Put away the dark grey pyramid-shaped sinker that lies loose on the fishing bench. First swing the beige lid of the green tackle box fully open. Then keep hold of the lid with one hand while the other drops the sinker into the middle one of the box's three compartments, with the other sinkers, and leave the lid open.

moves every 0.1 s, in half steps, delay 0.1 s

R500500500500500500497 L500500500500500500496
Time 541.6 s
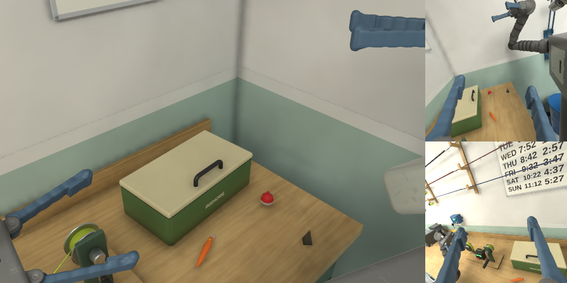C534 R554548397404507529529512595124e639604430 L468600348577507564556540428124e446674299

R494508505499500496500 L502504506498498501500
R486520512498500491490 L507512518495496504487
R473542526496500480500 L513524536489494509500
R458566540492498470483 L520536557483490514483
R448586550489498460500 L526546573479486518500
R447600554488498455492 L530550583477484520490
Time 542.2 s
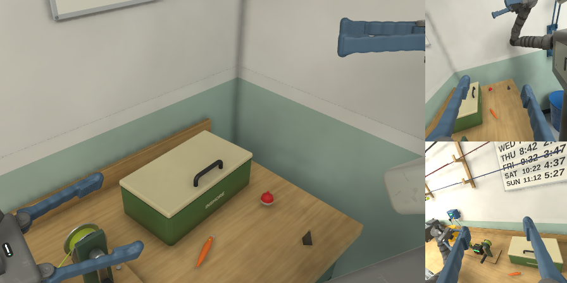C534 R549555401406519528530511595107e639605431 L470604354574515566557538427102e445673298

R449606555488498452500e491508502 L532550586477484520500e489484502
R454612553488498452493e489508502 L531550587477484520491e484478509
R460614551488498452500 L531546587476484521500e479472516
R467618547488498452493 L532546589476482521491
R476620545489498454500 L532542589476482521500
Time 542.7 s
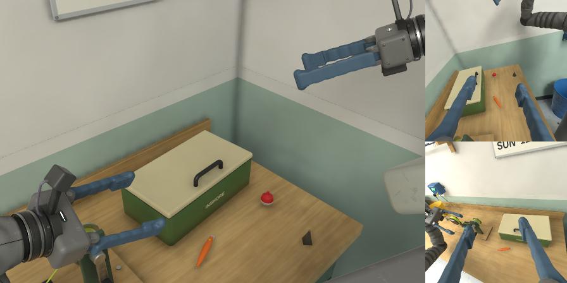C534 R540574411415547524532509594092e638606431 L476613369565533569559535427083e443670298

R483624541489498454493 L531542590476482521490
R490626538489498454500 L531538590477482520500
R498628534488498452492 L531538590477482520491e474442552
R505626530488498452500 L532536592479482521500e477440565
R512628526488498452493 L532534592479484521490e482436577
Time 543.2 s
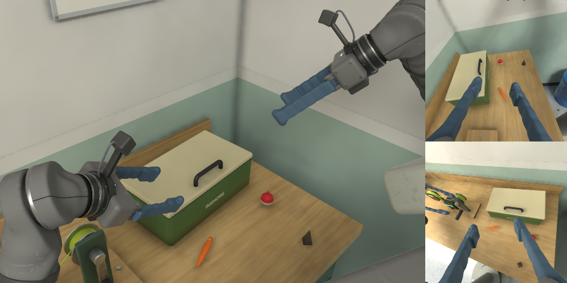C534 R537598419434573518533507594070e637607431 L482621387551553568562531428055e437660305

R521626521489498454500 L530532593479484521500e487432586
R529626518489498454493 L530530593477482520491e496432593
R536626514488500452500 L530530593476482521500e504432600
R542624511488500452500 L532530592476482521500
R546624508488498452500 L532530592477482522500
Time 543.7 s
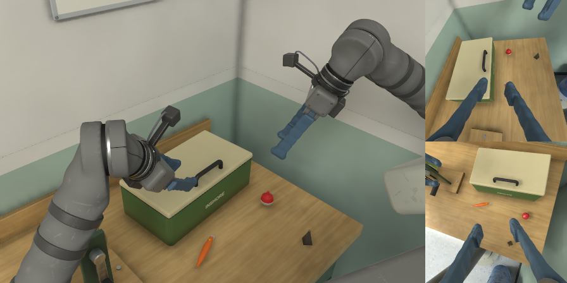C534 R541624423461591510533504594056e636608431 L489628405535570562566529430036e435647322

R551620504489498454500e491514502 L532528592479484521500
R554620501489498454500 L530528593479484521500e530420596
R557618498489498454500 L530528593477484520500e532410589
R560616496488498455500 L529532591476482521500e535402583
R562614492489498457500 L528536590476482521500e542402582
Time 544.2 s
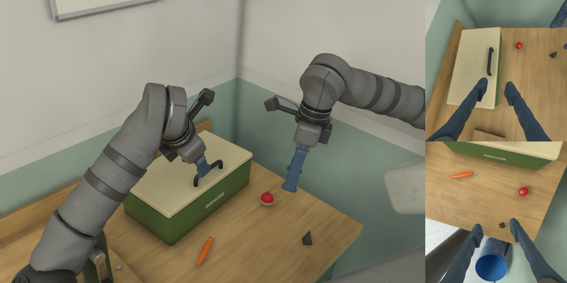C534 R552650424495600501533501594056e634611431 L496635425516585551569527433036e441628345

R562612489491498465500 L524540585479484521500e547410576
R556608488 L517544578480484520500e552430569
R545592490 L511542559485488516500e546452556
R530572492 L507536542489490512500e534470539
R517546496 L501526523494494508500
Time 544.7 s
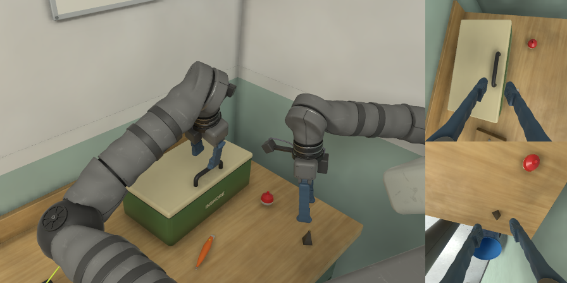C534 R562670422513599496532500595056e636617432 L500642440501592539572527436036e449616356

hold
hold
hold
hold
R501516502500500500494 L501514507
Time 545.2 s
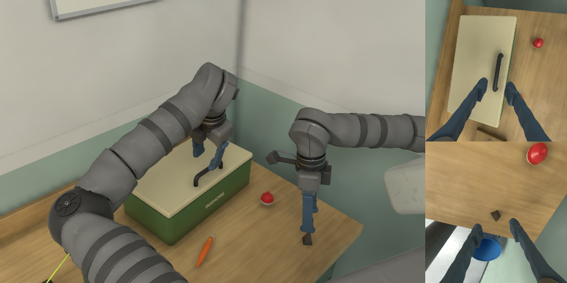C534 R564676421513599496532500595056e638621431 L500646442496593537573528437036e451614359

R503532500500498503500 L501530513
R506556498500496503500 L500554521e504516505
R509572498501494504500 L500568527e504522505
R507576496 L500570527
R509568498 L498564525
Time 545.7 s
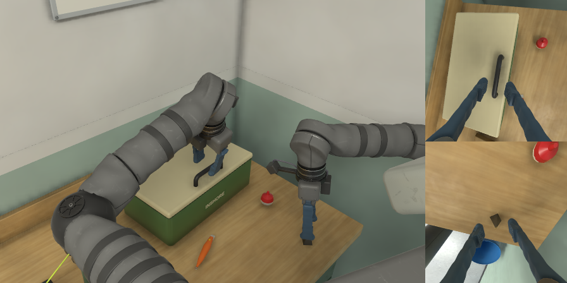C534 R565684421512599496530500595050e640625431 L500654446496593537573528437036e452616359

R506552498501498502500 L500548518
R504536499 L499534511
L498518507
hold
hold
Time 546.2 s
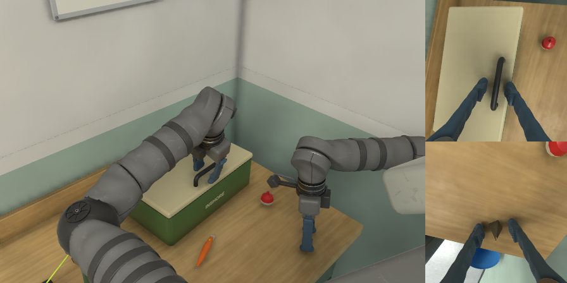C534 R566693421511599497529500596050e642631430 L500662449496593537573527437036e453621360

R500500500500500500461 L500502500500500500475
R500500500
hold
hold
hold
hold
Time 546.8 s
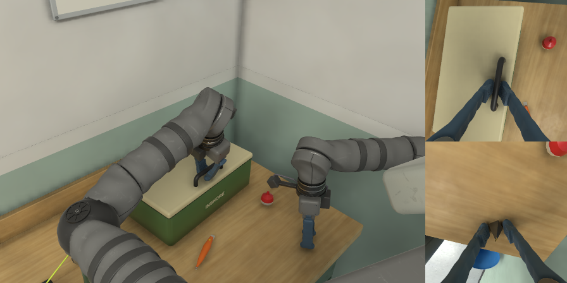C534 R566693421511599497529500596025e642631429 L500662449496593537573527437011e453621360

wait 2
R500486500 L498488501500500497500
R500472500 L497474505502500496500
R496456501 L489448512502502490500
R490446504 L480426520504504486500
R483436504500502503500 L470410529506504482500
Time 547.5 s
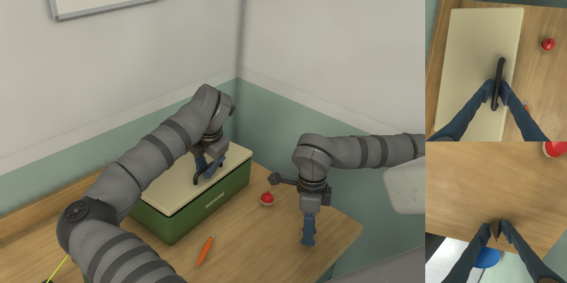C534 R566689421511599497529500596024e642628430 L499658450499593537573525437012e452619360

R475430508501506504500 L461406537506504482500
R468428509502510506500 L451408545507502481500
R461428513505512509500 L445414550507502481500
R454432514506514510500 L438422557507502481500
R448436516506514510500 L433430561507502481506
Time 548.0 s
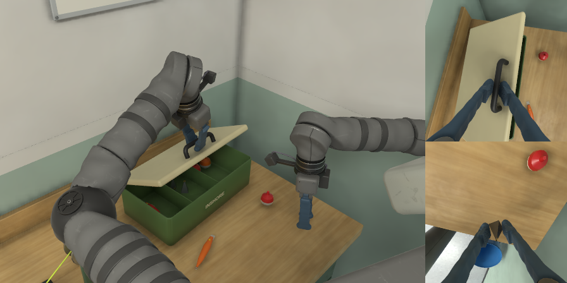C534 R561677423508600498533499595025e639622431 L492642456511591539574519436012e452613360

R441442517505514512500 L429442562507502481500
R436448518505516512500e457488503 L431454560508502482500
R433456521506516513500 L441468551507502486500
R430460521508516512500 L456478538505500490500
R427466523508514512500 L472484519
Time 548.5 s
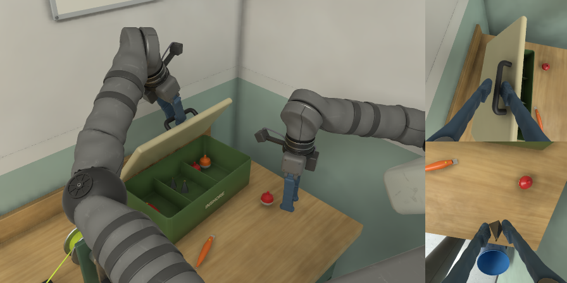C534 R548665426499600502543499590025e629617432 L478630469525587543575510435018e458605365

R424470526508514512500 L481482503
R424476526508514512500 L484470485
R422480526506516513500 L484458469e479490479
R421484528506516513500 L479450449502500506500
R421488528506516513500 L474448430504498510527
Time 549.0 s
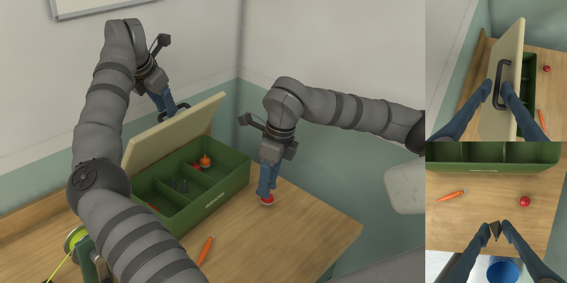C534 R533659432492599507553498585024e618616431 L474624468526586544575510435018e456603362

R423492530508514512500 L469458416506498522500
R423496533508514512500 L468470406508496530532
R424498534508514512500 L470488401510496536500
R426502537508514512500e453500488 L472500400510496536500
R432504538506512510500e455498488 L474512400510496536500
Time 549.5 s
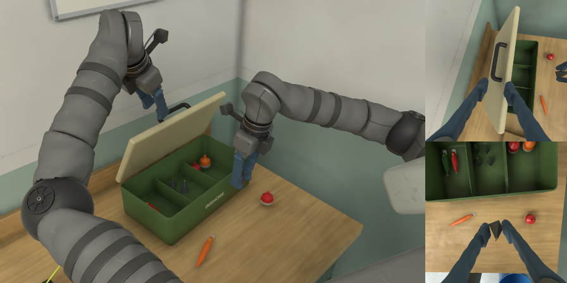C534 R519658437486598511560499580024e609616430 L468618453512587548574525438047e445603350

R441504536505510509500 L478518408509496535500
R455504528 L483520425506496529500
R470502521 L488516447504498523500
R484502512 L494510468
hold
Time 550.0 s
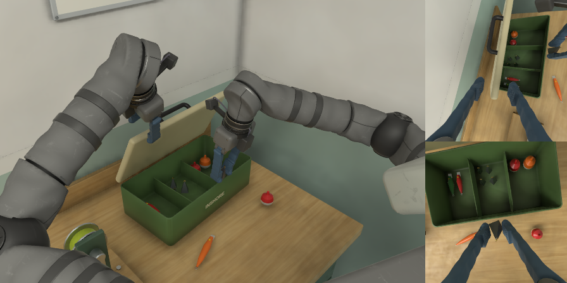C534 R508659444482597515565500576024e601616427 L464621435490583555568546442050e435605334

hold
hold
hold
R497500503 L497512508499500498500
R492500507 L493524519497500497488
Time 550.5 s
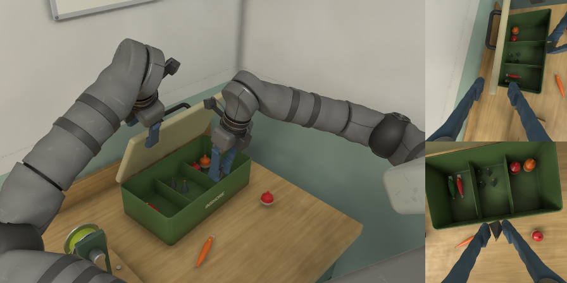C534 R508659445482597515565500576024e600616427 L464621434489583555567547442050e434604333

R486500512 L486540536496500495500
R482502516 L478548548495500494478
R480502517 L466538556493500492500
R479502518 L455522561493500492500
R479502518501500502500 L443502560492500488500
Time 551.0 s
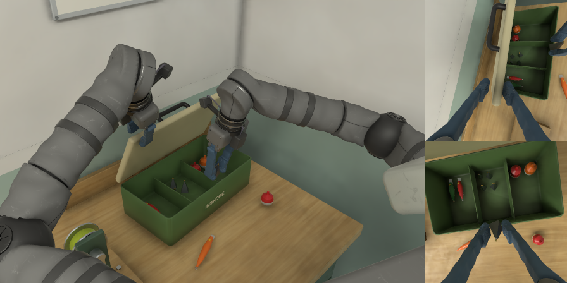C534 R504660447482597515565500576024e597615426 L459628443493586551569541440028e437607339

R477504520 L435492559491500487500
R479506518 L432492559488498484500
R478508517 L432494559487498485500
R480512517 L437500555487500485500
R482516516 L443504547490500488493
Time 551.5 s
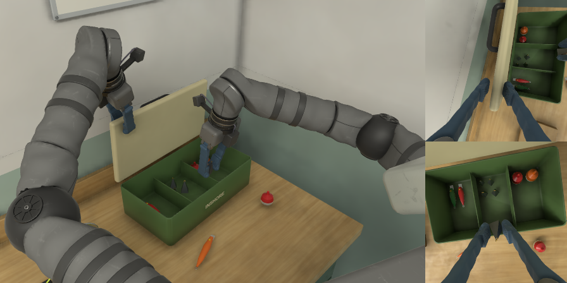C534 R500661451482597515565500576024e592615424 L446627455502590543573528437028e445602350

R485522513 L456506535492500491500
R485528513 L468506525495498494500
R485548513
R482572516
R479594516
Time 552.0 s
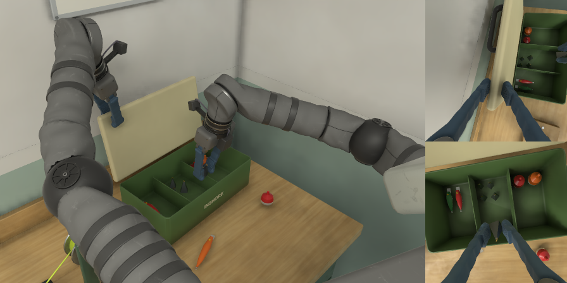C534 R497667454482597515565500576024e589617423 L441628460507592539574521436023e453598358

R479608518e476548484
R480604517 L496502501501500502497
R482590513
R488566510
R491544508
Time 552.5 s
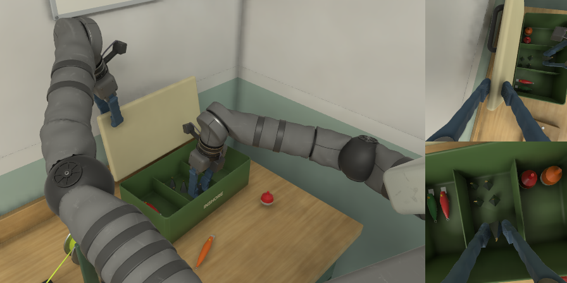C534 R493688457482597515565500576024e584628419 L440628460507592539574521436023e453598358

R494524505
R497512503
hold
hold
hold
R500500500500500500512
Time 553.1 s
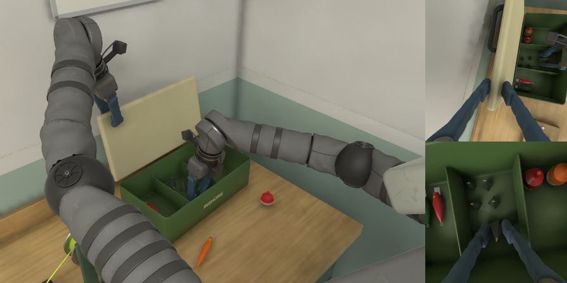C534 R493691458481597516565500576024e583630419 L440628460507592539574521436023e453598358

hold
hold
hold
R500498500
R502486499
R506470495 L497500500501500502520
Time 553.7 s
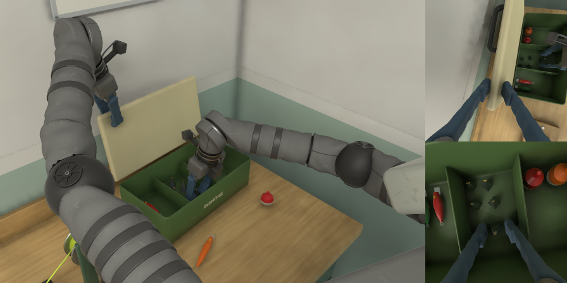C534 R493691458481597516565500576037e583630419 L440628460507592539574521436023e454598358

R512440490
R520414483
R526392478
R530382474
R536380469
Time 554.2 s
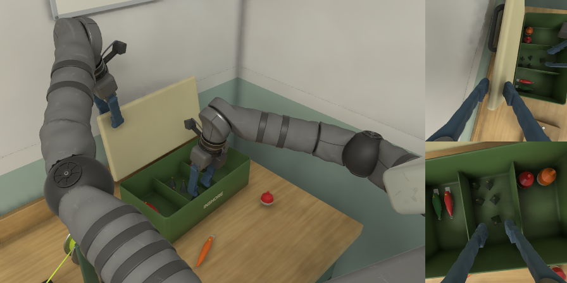C534 R496676455481597516565500576037e589620423 L440628460506592539574522437043e453598358

R541382465e539436517
R544392462e540444516 L500494497
R544408462 L499484493
R539434469 L498464483
R530458474 L501448470
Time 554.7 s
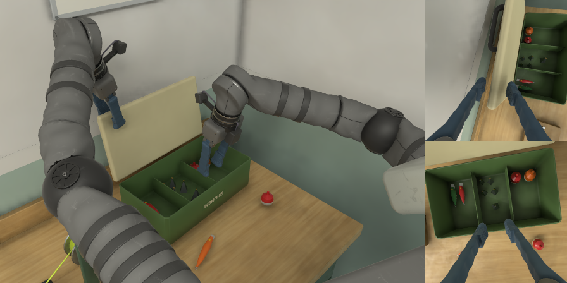C534 R503656449481597516565500576037e596611426 L440627460506592539574522437043e453598358

R518478484 L505430451
L510420433e467472452
L519422418
R502500499 L525430412
L525450422
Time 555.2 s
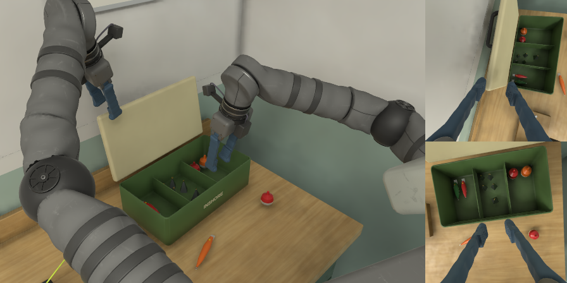C534 R507651445481597516565500576037e599608427 L441614450506592540574523437043e448593350

L521468439
L515484463
hold
hold
hold
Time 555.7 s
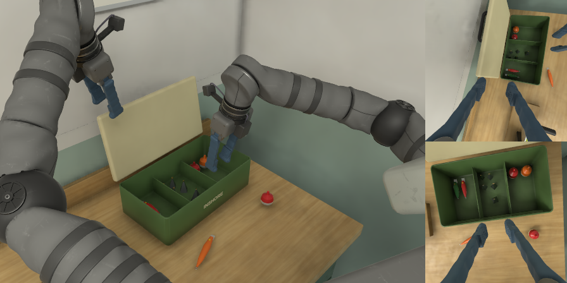C534 R507651445481597516565500576037e599608427 L445607439506592540574523437043e442591341

hold
hold
hold
hold
hold
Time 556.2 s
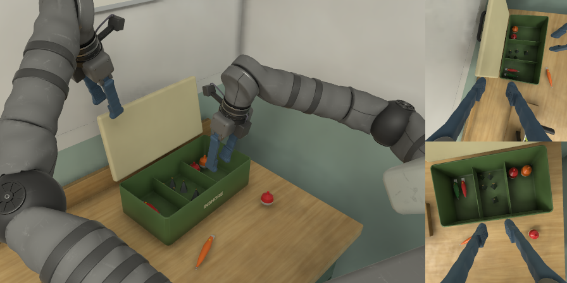C534 R507651445481597516565500576037e599608427 L445608439506592539574522437043e442591341

hold
hold
hold
hold
hold
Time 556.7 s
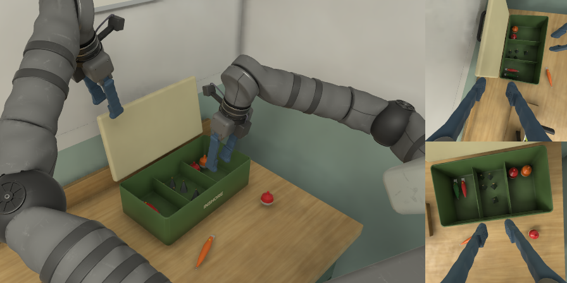C534 R507651445481597516565500576037e599608427 L445607439506592539574522437043e442591341

done
